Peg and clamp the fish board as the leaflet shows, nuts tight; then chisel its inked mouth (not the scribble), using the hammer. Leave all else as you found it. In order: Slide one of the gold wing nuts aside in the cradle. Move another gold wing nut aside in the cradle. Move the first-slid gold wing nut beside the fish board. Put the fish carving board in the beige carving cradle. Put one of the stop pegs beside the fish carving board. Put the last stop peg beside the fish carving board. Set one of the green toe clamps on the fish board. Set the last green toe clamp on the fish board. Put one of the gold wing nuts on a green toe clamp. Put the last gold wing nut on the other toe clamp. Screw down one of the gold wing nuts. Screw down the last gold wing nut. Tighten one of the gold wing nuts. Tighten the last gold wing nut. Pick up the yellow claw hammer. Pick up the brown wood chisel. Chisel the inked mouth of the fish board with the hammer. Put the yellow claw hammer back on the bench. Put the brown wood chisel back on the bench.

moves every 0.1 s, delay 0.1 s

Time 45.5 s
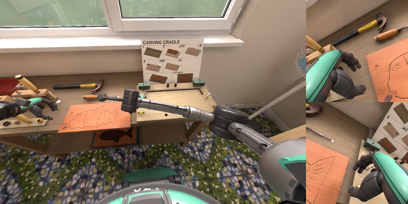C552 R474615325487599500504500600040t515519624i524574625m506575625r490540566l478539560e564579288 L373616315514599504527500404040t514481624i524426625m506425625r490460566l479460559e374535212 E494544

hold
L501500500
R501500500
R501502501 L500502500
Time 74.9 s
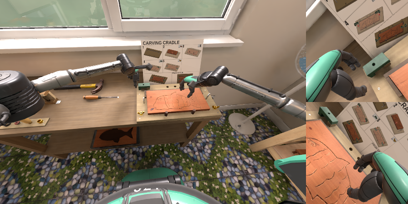C552 R552613356499600502459498591048t515515625i524578626m507579626r490540566l479539560e616557267 L475612373500600500504500400048t515485624i524421625m506422625r490460566l479460559e419547285 E494544

R540500540500511500500 L514503509500497500500
R539500540500511499500 L512503508500497500500
R539499541500511499500 L511502506500497500500
R539499541500511499500 L509502505
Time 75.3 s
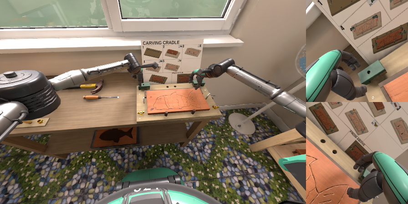C552 R569613374499600501474499597048t515515625i524578626m507579626r490540566l479539560e612558272 L481613377500600500508500400048t515485624i524421625m506422625r490460566l479460559e427548288 E494544

R535500536500510500500e483498522 L508502505501498500500
R528500530500509499500 L507501505
R519499520500506499500 L504501503500499500500
R508499509
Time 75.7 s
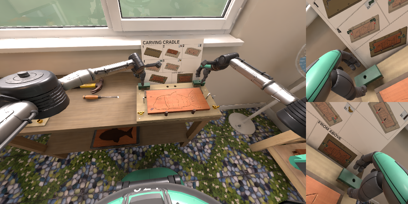C552 R582613387499600499486500599048t515515625i524578626m507579626r490540566l479539560e604558281 L484614378500600500511500401048t515485624i524421625m506422625r490460566l479460559e432549289 E494544

hold
L500499499
hold
hold
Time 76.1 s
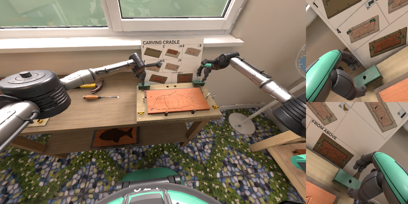C552 R584613389500600500488500599048t515515625i524578626m507579626r490540566l479539560e602558283 L484614379500600500511500401048t515485624i524421625m506422625r490460566l479460559e433549289 E494544

hold
L499499501
hold
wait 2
R502509499 L501508500
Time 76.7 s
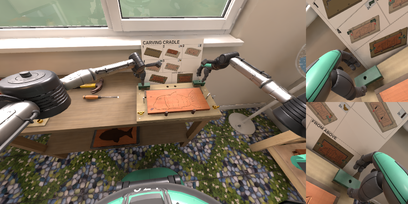C552 R584613389500600500488500599048t515515625i524578626m507579626r490540566l479539560e602558283 L484614379500600500511500401048t515485624i524421625m506422625r490460566l479460559e433549289 E494544

R503517498 L502517500e507505500
R501522499 L502521500
R500519500 L501518500
R500511499 L499512499
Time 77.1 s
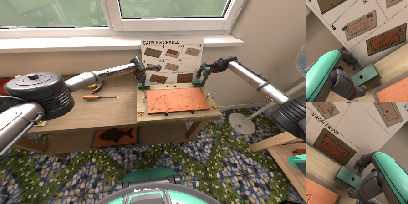C552 R584619389500600500488500599048t515515625i524578626m507579626r490540566l479539560e602560282 L485619379500600500511500401048t515485624i524421625m506422625r490460566l479460559e435551289 E494544

R500503499
hold
hold
Rt500505500i500497500m500497500 Lt500497500i500503500m500502500
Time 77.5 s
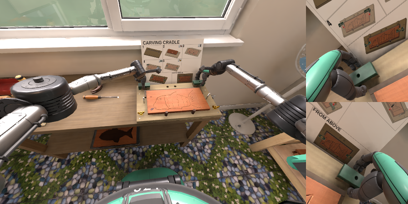C552 R584622389500600500488500599048t515515625i524578626m507579626r490540566l479539560e601561283 L485623379500600500511500401048t515485624i524421625m506422625r490460566l479460559e436552289 E494544

R500500500t500511500i500491500m500491500 Lt500492500i500509500m500508500
Rt500513500i500487500m500487500 Lt500488500i500512500m500511500
Rt500503499i500498499m500498499 L500499500t500489500i500511500m500511500
Rt501508498i499497499m499497499r500500499l500500499 Lt500496500i500502500m500501500
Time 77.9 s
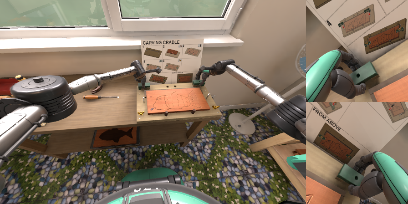C552 R584622389500600500488500599035t515522625i524572626m507573626r490540566l479539560e601561282 L485623379500600500511500401038t515480624i524427626m506427625r490460566l479460559e436552289 E494544

Rt501516495i499494498m499495497r500500497l501500497 Lt501490497i499504498m500502498r500499498l500500498
Rt502520495i499490498m499491497 Lt501482494i499508497m500506497r500500497
Rt501518495i499490498m500491497r500500497l501501497 Lt501482494i499509497m500508497r500500497l501500497
Ri499489497m500490497r500500497l501501497 Lt501482495i499511497m500509497r500500497
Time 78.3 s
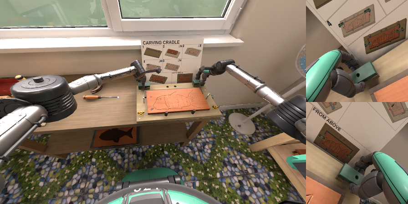C552 R584622389500600500488500599029t515526624i524570625m506570625r490540564l479539558e601561282 L484622379500600500511500401030t515475624i524431625m506430625r490459565l479460558e436552289 E494544

Rr500500497 Lt502482496r500500497l501499498
Ri499490498m500491497r500500497l500500498 Lr500500497l500500498
Lr500500497l500500498
Rr500501497l500500498
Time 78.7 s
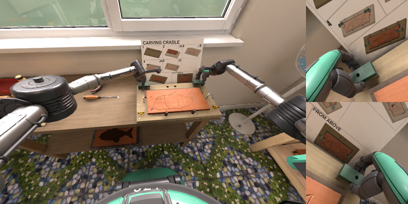C552 R584622389500600500488500599029t515526624i524569625m506570625r490540560l479540554e601561282 L485622379500600500511500401029t515475624i524431625m507431624r490460561l479460555e436552289 E494544

R500497500 L500497500r500499497l500499498
R500486500 L500487500
R500475498r499501499l500501499 L500475498
R501471491 L500471491r500499499l500499499
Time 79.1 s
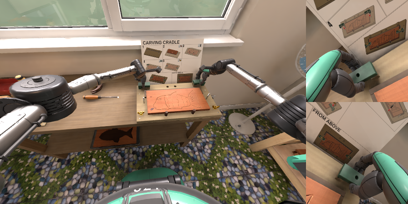C552 R584620389500600500488500599029t515526624i524570625m507570625r491541557l479540552e601560282 L485621379500600500511500401029t515475624i524431625m507431624r490459557l479459552e436551289 E494544

R503474482 L501474481
R505484467r500502499l500501499 L502484467e472489496
R506495453 L504495454t503482495r499499499l500500499e470493493
R507501446 L504501446e471497491
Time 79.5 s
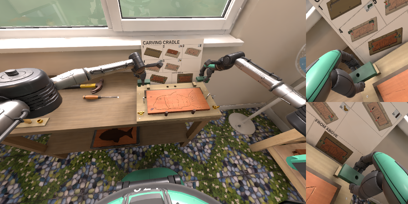C552 R585610384500600500488500599029t515526624i524570625m507570625r490541557l478541552e610556275 L485611374500600501511500401029t515475624i524431625m507431624r490458557l478458552e427546288 E494544

R507501447 L504501446e475499490
R506501454 L503501454e481501492
R504501465 L503502465e488501494
R502501481 L501502480
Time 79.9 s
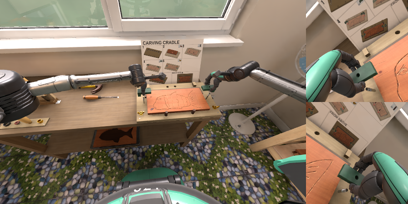C552 R589610361500600501488499599029t515526624i524570625m507570625r490543556l478542551e623548258 L487611351500600501511501401029t516475624i524431625m507431624r490458556l478458551e416546285 E494544

L500501493
hold
hold
hold
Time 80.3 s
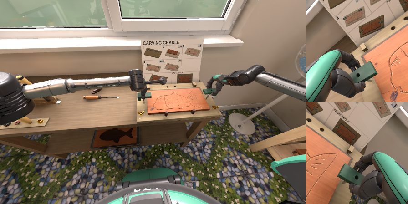C552 R589611356500600500488500599029t515526624i524570625m507570625r490543556l478542551e625545255 L487611346500600500511500401029t516475624i524431625m507431624r490458556l478458551e414546283 E494544

hold
R500499499 L501499499
hold
hold
hold
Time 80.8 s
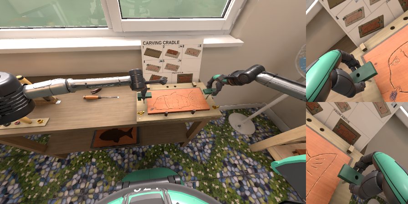C552 R589611356500600500488500599029t515526624i524570625m507570625r490543556l478542551e625545255 L488611346500600500511500401029t516475624i524431625m507431624r490458556l478458551e414546284 E494544

R499503498500501500500 L499504498503500501500
R498507497501501500500 L498508498505500501500
R498509498 L498509498504500501500
R500509499 L499509499
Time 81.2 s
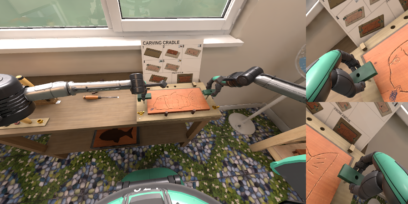C552 R589613355500600500489500599029t515526624i524570625m507570625r490543556l478542551e625545254 L487614345499600504511504401029t516475624i524431625m507431624r490458556l478458551e414547283 E494544

R500512500 L500513500
R500516500 L500517500
R500518500 L500518500
R500516500 L500516500
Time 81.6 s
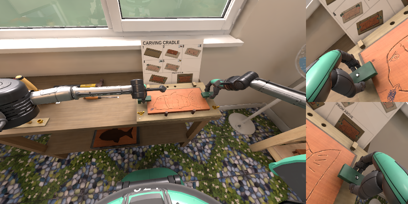C552 R589619355500600500489500599029t515526624i524570625m507570625r490543556l478542551e624547255 L487620345499600505511505401029t516475624i524431625m507431624r490458556l478458551e415550283 E494544

R500510499 L500510500
hold
hold
Rt502513497i499492498m499493498 Lt501486496i499508498m499506498
